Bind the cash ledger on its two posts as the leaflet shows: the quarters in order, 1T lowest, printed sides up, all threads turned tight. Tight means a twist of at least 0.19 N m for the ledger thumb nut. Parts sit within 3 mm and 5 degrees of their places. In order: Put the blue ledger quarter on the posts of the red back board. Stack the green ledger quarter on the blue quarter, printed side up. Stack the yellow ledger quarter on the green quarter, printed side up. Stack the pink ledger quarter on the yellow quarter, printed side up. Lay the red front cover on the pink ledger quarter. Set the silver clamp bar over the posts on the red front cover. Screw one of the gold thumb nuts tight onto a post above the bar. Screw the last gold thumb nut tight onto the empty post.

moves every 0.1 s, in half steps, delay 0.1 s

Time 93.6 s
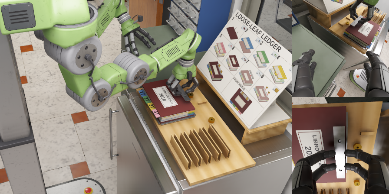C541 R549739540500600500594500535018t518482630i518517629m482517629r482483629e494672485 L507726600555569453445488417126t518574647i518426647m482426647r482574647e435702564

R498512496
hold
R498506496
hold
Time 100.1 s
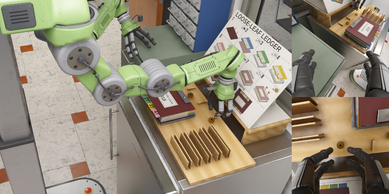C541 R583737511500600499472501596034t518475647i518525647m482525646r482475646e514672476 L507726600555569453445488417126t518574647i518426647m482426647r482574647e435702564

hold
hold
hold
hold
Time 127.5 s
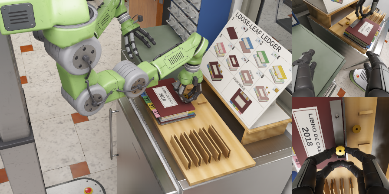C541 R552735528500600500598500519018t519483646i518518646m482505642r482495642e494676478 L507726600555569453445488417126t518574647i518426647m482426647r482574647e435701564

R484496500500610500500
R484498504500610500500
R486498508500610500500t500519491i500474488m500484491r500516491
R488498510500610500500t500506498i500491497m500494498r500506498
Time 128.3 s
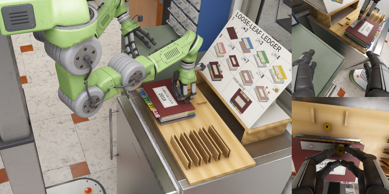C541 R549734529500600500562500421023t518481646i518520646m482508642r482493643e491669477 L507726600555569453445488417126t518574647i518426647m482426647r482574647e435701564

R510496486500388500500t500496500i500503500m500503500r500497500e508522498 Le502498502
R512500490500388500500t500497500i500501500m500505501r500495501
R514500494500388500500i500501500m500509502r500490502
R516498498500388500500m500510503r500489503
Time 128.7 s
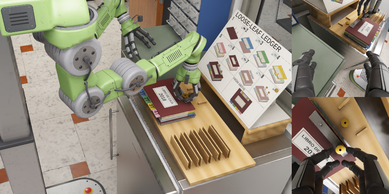C541 R551734528499600500599501484028t518477646i518522646m482511643r482490643e492673477 L507726600555569453445488417126t518574647i518426647m482426647r482574647e435701564

R516500500502388500500i500501500m500509503r500490503
R514500504502388500500m500506502
R512498506500388498500m500504501r500496501
R510496510502390498500
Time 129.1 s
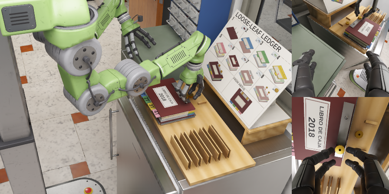C541 R555734529500600500570500572029t518477646i518523646m482521646r482479646e496675479 L507726600555569453445488417126t518574647i518426647m482426647r482574647e435701564

R508498512502390500500
R504500512500388500500e512514514 Le502498502
R500498514500388500500
R496498516502390500500
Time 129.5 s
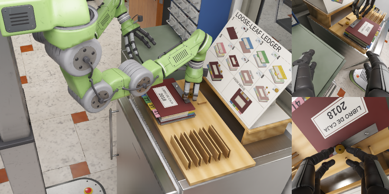C541 R556734532499600500493500600029t518477646i518523646m482522646r482477646e498678482 L507726600555569453445488417126t518574647i518426647m482426647r482574647e435701564

R494498514502390498500
R488500510500388498500
R486498510500388500500
R484498508502390500500
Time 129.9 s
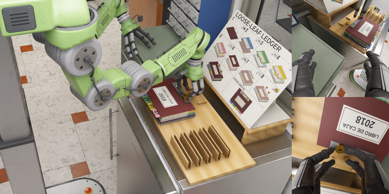C541 R555734535500600500420500560029t518477646i518523646m482522646r482477646e498680484 L507726600555569453445488417126t518574647i518426647m482426647r482574647e435701564

R484498504502390500500
R482500500500388500500
R482498496500388500500
R482500492500390500500
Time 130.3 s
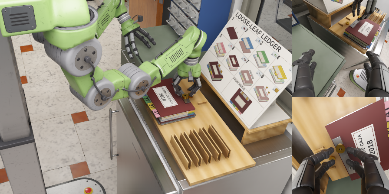C541 R551734536500600500400500491029t518477646i518523646m482522646r482477646e496682484 L507726600555569453445488417126t518574647i518426647m482426647r482574647e435701564

R484498490502390500500t500502500i500498500m500498500r500502500
R486498486502388500500t500505500i500496500m500496500r500505500
R488498484500388500500i500496500
R490500484500390500500t500504500i500496500m500496500r500505500
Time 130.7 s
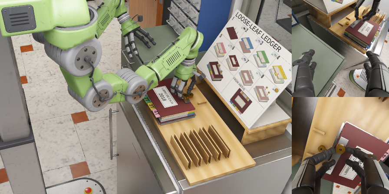C541 R548734534500600500450500413023t518481646i518520646m482520646r482481646e493687482 L507726600555569453445488417126t518574647i518426647m482426647r482574647e435701564

R494500484500398500500t500504500i500496500m500496500r500505500
R498500488500436500500t500499500i500501500m500496500r500505500
R498498494500478500500t500499500i500501500m500496500r500505500
R498500496m500496500r500505500
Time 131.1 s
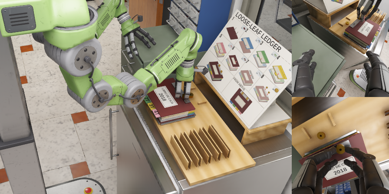C541 R547734532500600500497500400022t519482647i518520647m482516646r482486646e493690481 L507726600555569453445488417126t518574647i518426647m482426647r482574647e435701564

Rm500496500r500505500
Rm500496500r500505500
Rm500496500r500505500
Rm500496500r500505500
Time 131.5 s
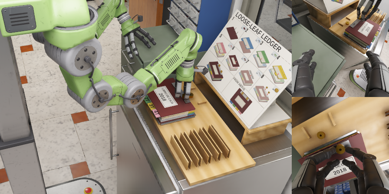C541 R547734532500600500497500400023t518481647i518520647m482511646r482492647e493690481 L507726600555569453445488417126t518574647i518426647m482426647r482574647e435701564

Rm500496500r500504500
Rm500496500
Rm500496500
Rt500505499i500493498m500494498r500508497
Rt500515494i500479491m500481489r500521488
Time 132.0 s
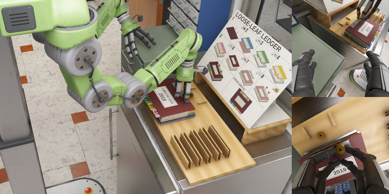C541 R547734532500600500497500400022t519482647i518520647m482507647r482494647e493690481 L507726600555569453445488417126t518574647i518426647m482426647r482574647e435701564

Rt500522490i500469485m500471481r500531480
Rt500516493i500478491m500477487r500524486
Rt500509496i500483493m500480489r500522488
Rt500510495i500481492m500479488r500523486
Rt500511495i500480491m500478487r500524486
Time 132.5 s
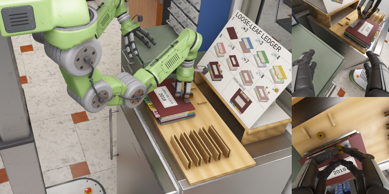C541 R547733532500600500497500400010t518488644i518514645m482506646r482496646e493690481 L507726600555569453445488417126t518574647i518426647m482426647r482574647e435701564

Rt500512494i500479490m500476486r500525484
Rt500513493i500478489m500475485r500526483
R498510500502502500500t500514493i500477488m500474484r500527482
R498518502502512500500t500515493i500476488r500528482
R498522506500540502500t500515492i500474487m500472482r500529481
R500526510500568504500t501516492i500473487m500471482r500530480
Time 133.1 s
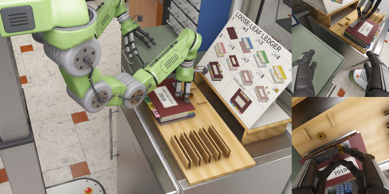C541 R548734532501600501488501401010t518488644i518515644m482506646r482496646e493689481 L507726600555569454445488417126t518574647i518426647m482426647r482574647e435701564

R502530512500582504500i500472486m500470481r500531479
R504532510500586504500t501517491i500470485m500469480r500532478
R506532508502586504500t501518491m500468479r500533477
R508532508502586506500
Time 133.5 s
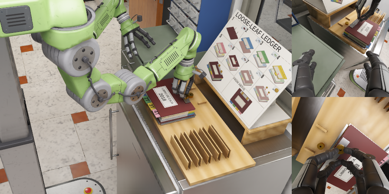C541 R548734534502600500440501420010t518489644i518515644m482506646r482496646e494687482 L506726600555569454445488417126t518574647i518426647m482426647r482574647e436701564

R510532506502586506500
R510532504502586504500
R510532502502586504500
R512532500504586504500
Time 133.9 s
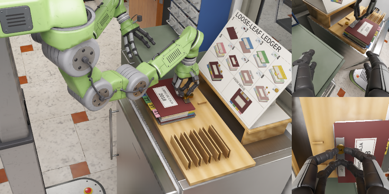C541 R551734536502600499404501473010t518489644i518516644m482506646r482497646e496683484 L506726600555569454445488417126t518574647i518426647m482426647r482574647e436701564

R512532498504586502500
R510532496502586502500
R510532494502586502500
R510532492504586502500
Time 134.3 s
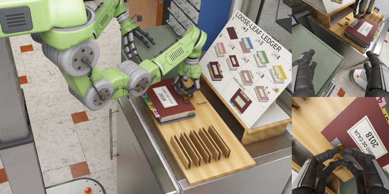C541 R554734536501600499410501544010t519489644i518515644m482506646r482497646e498679485 L506726600555569454445488417126t518574647i518426647m482426647r482574647e435701564

R510532490504586502500
R508532490502586502500
R506532488502586500500t500518491i500469484m500468478
R504532488502586500500
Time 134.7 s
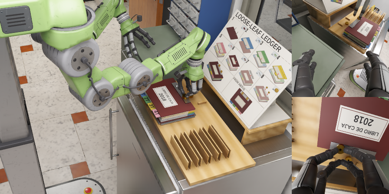C541 R556734534500600500454500589010t519489644i518515644m482506646r482497646e499676483 L506725600555569454445488417126t518574647i518426647m482426647r482574647e436701564

R502532486500588500500
R502532486500588500500
R498532484500586500500
R496532484500588500500
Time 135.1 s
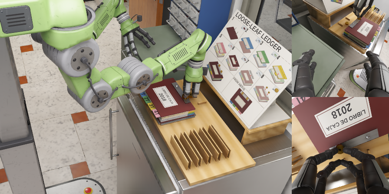C541 R556734531499600500517500599010t518488644i518514644m482506645r482496646e498674482 L506726600555569453445488417126t518574647i518426647m482426647r482574647e436701564

R494532486500588500500
R492532486500588498500
R490532486498588498500
R488532488498588500500
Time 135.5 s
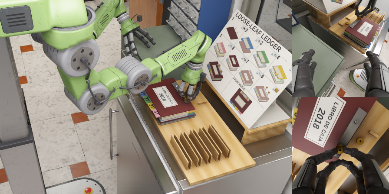C541 R555734529499600501567500574010t518488644i518514644m482506645r482496646e497673480 L507726600555569453445488417126t518574647i518426647m482426647r482574647e436701564

R488532490498588500500
R486532492496588500500
R484532494496588500500
R486532496496582502500
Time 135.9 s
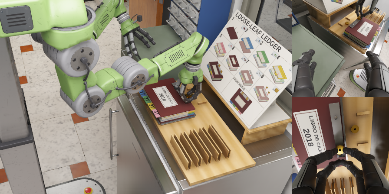C541 R552734528500600502599500511010t517488643i518514644m482506645r482496646e493671477 L506726600555569453445488417126t518574647i518426647m482426647r482574647e436701564

R490532498496552502500
R494530498494522502500
Re498552502
R498532496496502502500
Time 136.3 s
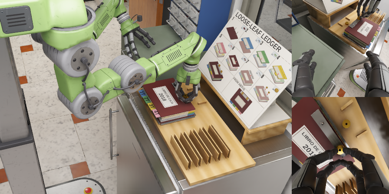C541 R551734528500600502598500480010t517488644i518514644m482506645r482496646e493670477 L507726600555569454445488417126t518574647i518426647m482426647r482574647e436701564

hold
hold
R494530498494524502500e498516504
R490530500494546502500e496516504
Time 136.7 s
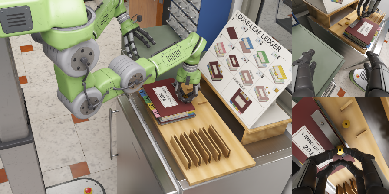C541 R551734528501600503598500478010t517488644i518514644m482506645r482496646e492671477 L506725600555569454445488417126t518574647i518426647m482426647r482574647e436701564

R490530500496552504500e496508504
R490530500496550504500e498504504
R492530500494532504500
hold
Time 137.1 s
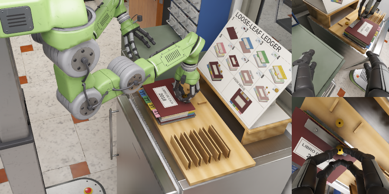C541 R550734528501600502584500446010t517488644i518514644m482506645r482496646e491670477 L507726600555569454445488417126t518574647i518426647m482426647r482574647e436701564

R496530498496504502500
hold
hold
R494530500496524504500
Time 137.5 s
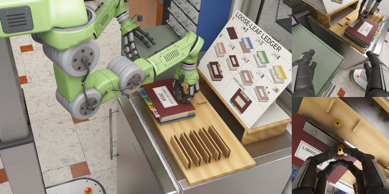C541 R550734528502600502584500445010t517488643i518514644m482506645r482496646e491671477 L507726600555569454445488417126t518574647i518426647m482426647r482574647e436701564

R492530502496546506500e502506506
R492530504496552506500e502512508
R492530504496550504500e502510508
R494530502496532504500e502506506
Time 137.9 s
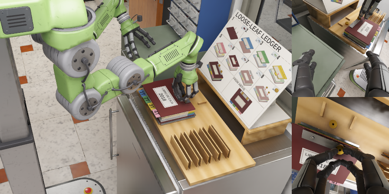C541 R549734529502600502564501423010t516488644i518514644m482506645r482496646e491671477 L507725600555569454445488417126t518574647i518426647m482426647r482574647e436702564

Re504506506
hold
R496530498496504506500
hold
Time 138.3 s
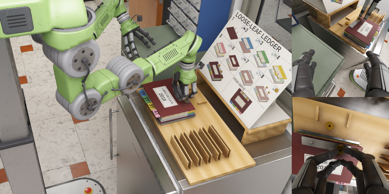C541 R549734529502600502557500418010t516488643i518514644m482506645r482496646e490671477 L507726600555569454445488417126t518574647i518426647m482426647r482574647e436701564

hold
R496530500498514504500
R494530500498526504500
R494530502496530506500
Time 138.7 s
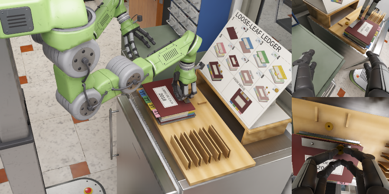C541 R548734530502600502550500413010t516488644i518514644m482506645r482496646e490670477 L507726600555569454445488417126t518574647i518426647m482426647r482574647e436701564

R494530502496528506500
R496530500498520506500
hold
hold
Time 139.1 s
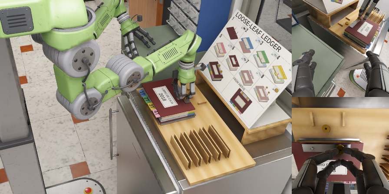C541 R548734530502600501539501408010t516488644i518515644m482506645r482496646e491669478 L507726600555569454445488417126t518574647i518426647m482426647r482574647e436701564

R496530500498518506500
R494530502498532506500e504514506 Le500498500
R494530504498536506500e504518506
R494530504498534506500e504512506
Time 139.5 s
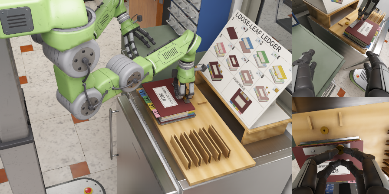C541 R548734531502600501525501403010t516488644i518515644m482506645r482496646e491670478 L507726600555569454445488417126t518574647i518426647m482426647r482574647e436701564

R496530502498524506500
hold
hold
R496520498m500469479
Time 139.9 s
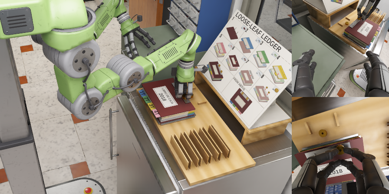C541 R548734531502600501513501401011t516489643i518515644m482506645r482496646e491670479 L507726600555569454445488417126t518574647i518426647m482426647r482574647e436701564

R496510498498502506500t502511495i500478491m500479487r500521486
R496502498t502498500i500496499m500501497r500498497
R496492498t502487503i500509502m500517501r500480501
R494480498t501485503i500511502m500519501r500479501
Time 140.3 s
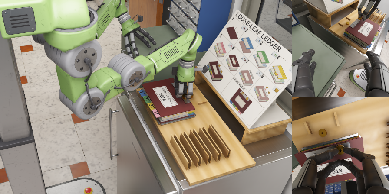C541 R548733531500600500513500401013t517486644i518515644m482509644r482493644e491669479 L507726600555569453445488417126t518574647i518426647m482426647r482574647e436701564

R496472498t501487503i500513503m500517503
R498480496t501495501i500506501
R498492496500500500500t501500500
Ri500499500m500501500
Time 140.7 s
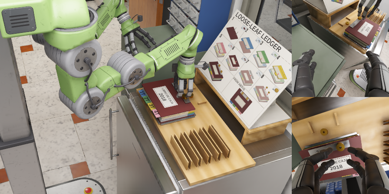C541 R547729531500600500513500401036t519474647i518526647m482525647r482475646e491667479 L507726600555569453445488417126t518574647i518426647m482426647r482574647e435701564

R500500498
hold
hold
R500500498500488500500
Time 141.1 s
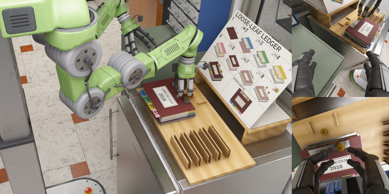C541 R548730531500600500513500401035t519475647i518526647m482526647r482475646e491667479 L507726600555569453445488417126t518574647i518426647m482426647r482574647e435701564

R502500498500472500500
R506500500502456500500
R508500502502442500500
R512500504500430500500
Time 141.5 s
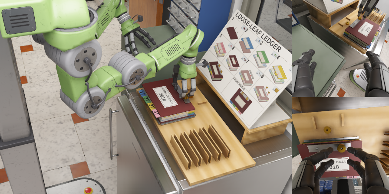C541 R549730532499600500543500410035t519475647i518525647m482526647r482475646e492668479 L507726600555569453445488417126t518574647i518426647m482426647r482574647e435701564

R516500504500422498500
R518500504502420498500
R518500506502420500500
R518500508500420500500
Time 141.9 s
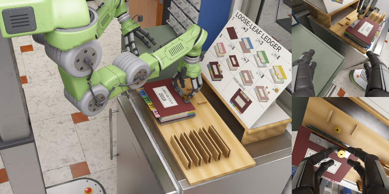C541 R553730534500600500587501450035t519475647i518525647m482526647r482475646e496670482 L507726600555569453445488417126t518574647i518426647m482426647r482574647e435701564

R520500510500420498500
R520500512502420498500
R520500514502420500500
R520498516500420500500
